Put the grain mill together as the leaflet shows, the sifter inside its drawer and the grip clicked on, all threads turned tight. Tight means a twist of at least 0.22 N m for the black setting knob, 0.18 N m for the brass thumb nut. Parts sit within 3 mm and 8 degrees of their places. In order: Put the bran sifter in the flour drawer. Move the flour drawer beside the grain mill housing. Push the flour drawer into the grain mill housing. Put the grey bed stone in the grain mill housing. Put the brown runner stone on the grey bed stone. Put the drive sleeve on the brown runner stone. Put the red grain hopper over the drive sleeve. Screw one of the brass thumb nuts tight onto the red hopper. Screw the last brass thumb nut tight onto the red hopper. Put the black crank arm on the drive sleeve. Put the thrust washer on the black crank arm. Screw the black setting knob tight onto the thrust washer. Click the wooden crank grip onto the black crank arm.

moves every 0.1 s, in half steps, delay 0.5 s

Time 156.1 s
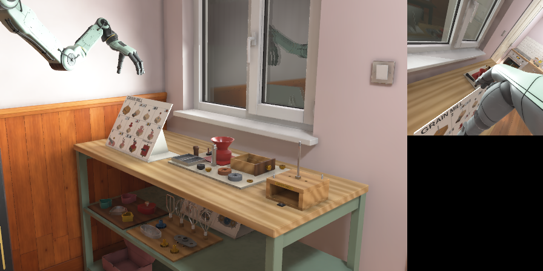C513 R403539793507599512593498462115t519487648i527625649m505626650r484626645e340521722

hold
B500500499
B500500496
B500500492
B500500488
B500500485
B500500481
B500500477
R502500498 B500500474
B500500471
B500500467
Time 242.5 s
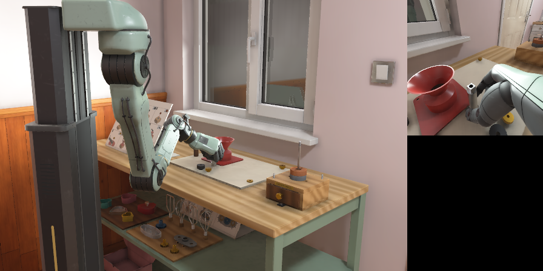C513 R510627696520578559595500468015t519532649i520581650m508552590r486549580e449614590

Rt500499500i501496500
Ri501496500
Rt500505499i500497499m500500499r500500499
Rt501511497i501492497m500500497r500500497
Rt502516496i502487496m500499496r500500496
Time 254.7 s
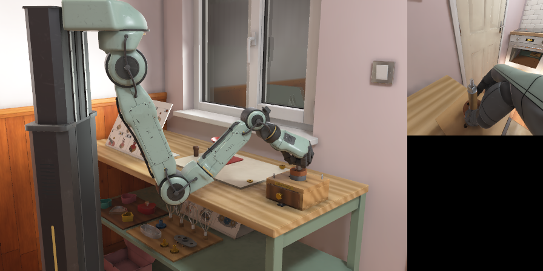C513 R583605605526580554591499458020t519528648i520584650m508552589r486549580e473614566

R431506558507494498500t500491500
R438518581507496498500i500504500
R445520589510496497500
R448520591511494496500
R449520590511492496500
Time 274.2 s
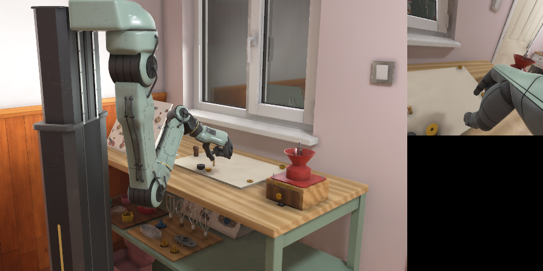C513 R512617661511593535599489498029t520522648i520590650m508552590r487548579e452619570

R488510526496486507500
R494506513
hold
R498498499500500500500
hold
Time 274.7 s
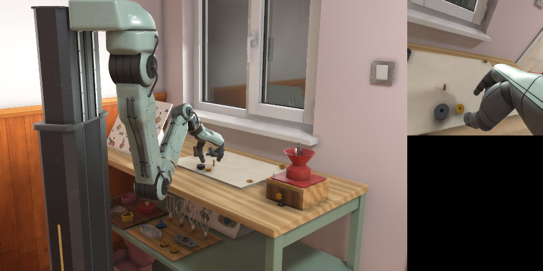C513 R505622672496596527598498521029t520522648i520590650m508552590r487548579e455617579

hold
hold
hold
R503500499
R503502499
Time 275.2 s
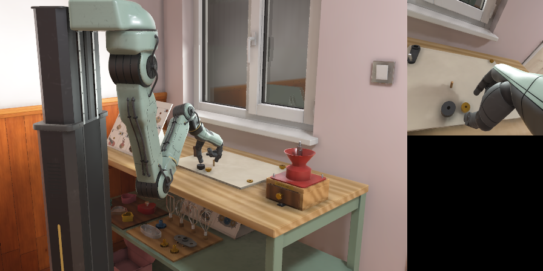C513 R504623674494597525597500524029t520522648i520590650m508552590r487548579e455616580

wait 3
R498522506t500503500i500497500
R497544512t500504500i500496500
R497548512t500504500i500496500
R497538508t500503500i500496500
R498522503t500503500i500496500
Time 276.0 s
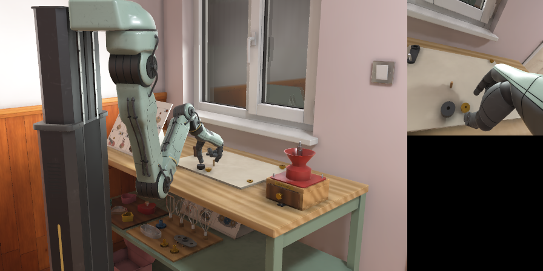C513 R504623674494597525597500524029t520522648i520590650m508552590r487548579e456616580

Rt500503500i500496500
Rt500503500i500496500
Rt499503500i500496500
Rt499503500i500496500
Rt500503500i501496500
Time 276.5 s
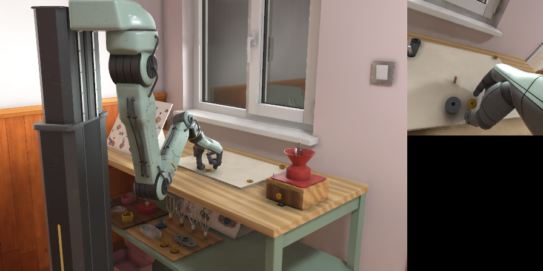C513 R504633676494597525597500524022t520527648i520585650m508552590r487548579e454617577

Rt500503500i500495500
Rt500504500i500496500
Ri500495500
Rt500499500i500499500
Rt501504499i501495498m500500499
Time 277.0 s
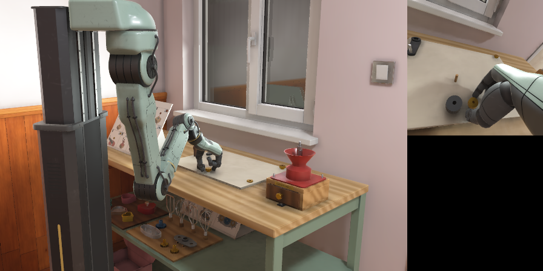C513 R503633676494597525597500524014t519532648i521578650m508552590r487548579e454617577

Rt501509498i501491497m500500496r500500497
Rt501513497i502488497r500500496
Rm500500496
Rt501513497m500500496r500500497
Rm500500496r500500497
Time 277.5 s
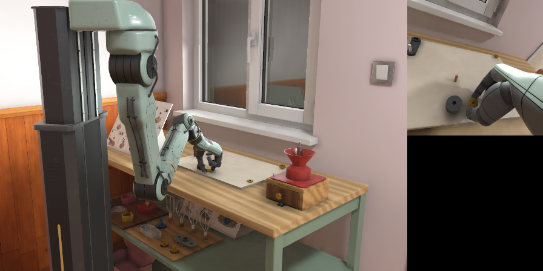C513 R503633676494597525597500524011t519533648i521575650m508552590r487548579e454617577

Ri502488496m500500496r500500497
Rt502512497m500500496r500501497
Rm500500496r500501497
R500496500
R500480500500498500500m500501497r500501497
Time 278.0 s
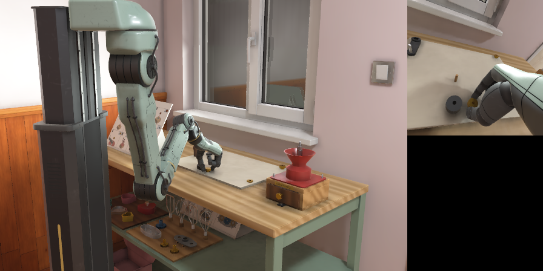C513 R503633676494597525597500524009t519535648i521574650m508553584r487548575e454617577

R507460497500496500500
R524442485499486504500
R545432472497476508500i501489497r500502499
R562430464497470508500
R573434459498468506500
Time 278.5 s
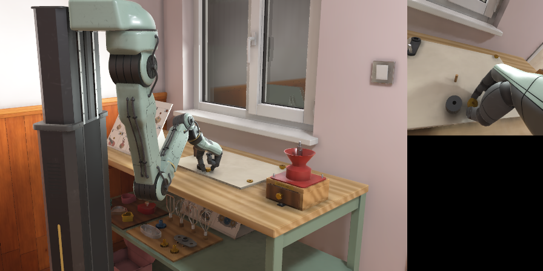C513 R503633676494597525597500524009t519535648i522573650m508553578r487550570e454617578

R579442457499470504500
R582448453499472502500
R584454453499472502500
R586458454500472500500
R587462452501474498500
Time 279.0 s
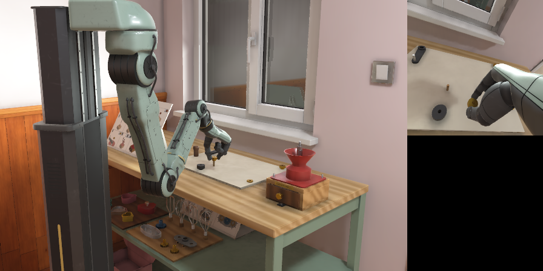C513 R514616670485596522590505543010t519535648i521574650m508554576r487552567e465614583

R587464452501476498500
R588468451501478498500
R590470452504478498500
R590472452504478498500
R588474451502478497500
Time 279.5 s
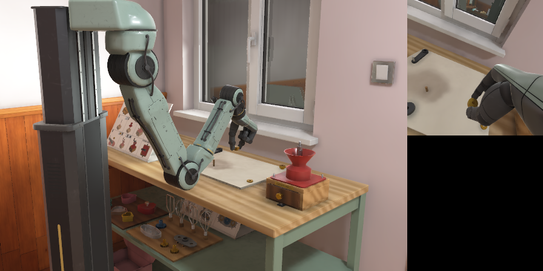C513 R537603657478596516575506566010t519535648i521574650m508554576r487552567e486607585

R589476449502478497500
R589476449503478495500
R589478449503480495500
R588482448503480495500
R585488444503480495500
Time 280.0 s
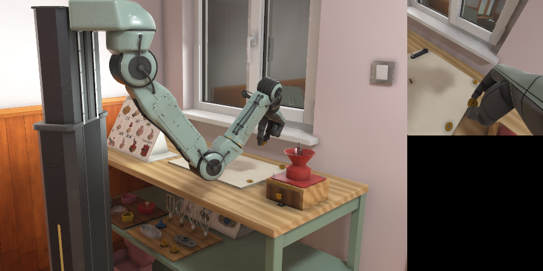C513 R562594644476596513558503581010t519535648i521574650m508554576r487552567e507596581

R581492443503480495500
R573500445502480497500
R564508447501480496500
R553522446499480497500
R538542443498480499500
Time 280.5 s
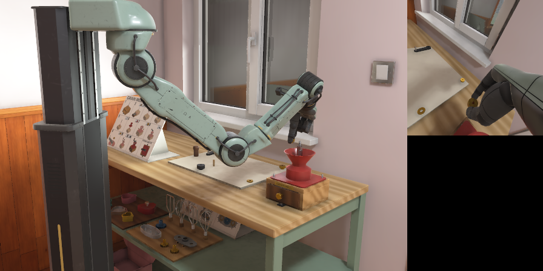C513 R587589630477597511540499592010t519535648i521574650m508554576r487552567e525580574

R523558443497480501500
R507566454497482501500
R495564468496486499500
R491554482496492499500
R494538491497496501500
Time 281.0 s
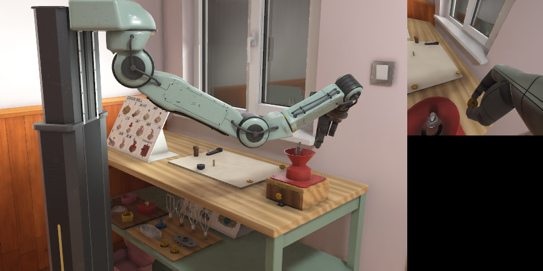C513 R605594613476597507518498598010t519535648i521574650m508554576r487552567e537564567

R498520496
hold
hold
hold
hold
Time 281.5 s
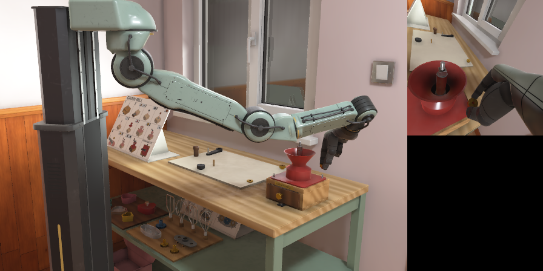C513 R605609605474597502507500600010t519535648i521574650m508554576r487552567e538563564

R500504500
R499508502
R497508501
R498508499500498500500
R500508500
R500508500
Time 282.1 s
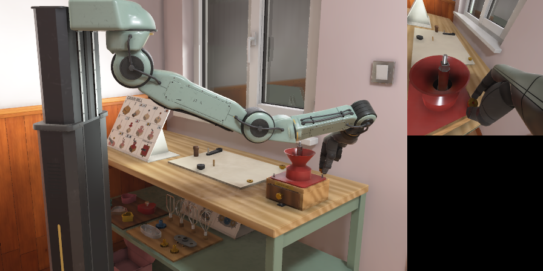C513 R605610604474597501507500600010t519535648i521574650m508554576r487552567e538563564

R500512500
R500514500
R501508498
hold
hold
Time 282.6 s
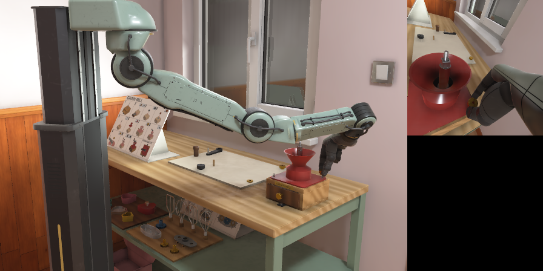C513 R605612604474597501506500600009t520535648i521574650m508554576r487552567e538563564

Rt503511497
R501500498500504500500
R499500497500516500500
R499500497500528500500
R498500496500532500500
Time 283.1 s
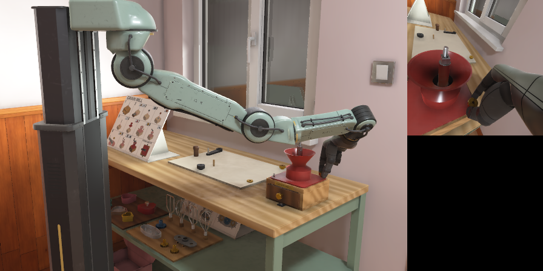C513 R605614605474597501506500600009t519535648i521574650m508554576r487552567e538563564

R498500496500534500500
R498500496500534500500
R497500498500532500500
R497500498500530500500
R498500499500526500500
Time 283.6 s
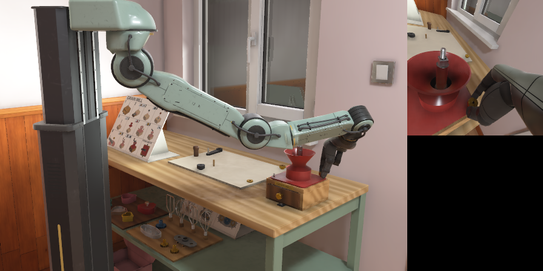C513 R605614604475597505520500598009t520535648i521574650m508554576r487552567e533572562

R498500499500514500500
hold
hold
R500498500497494501500t501507498i501491497
R499498502496488499500t500502499i500497499
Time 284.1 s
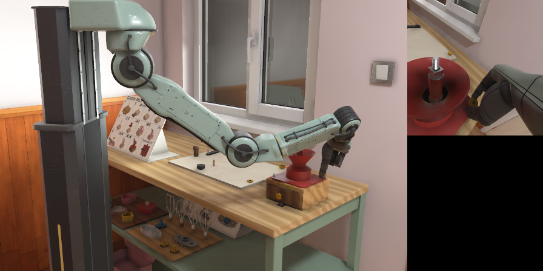C513 R605614604478597513549500587009t520536648i521575650m508554576r487552567e524584561

Rt500499500i500501500
hold
Rt500499500i500501500
hold
Rt500497500i499503500
